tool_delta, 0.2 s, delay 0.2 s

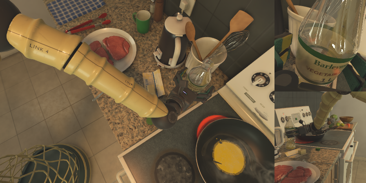R 225 548 276, 66 26 70, 73 0 -69, 112. Camera 664, -3 92 39, 100 3 0

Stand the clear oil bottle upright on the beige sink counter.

R494500457
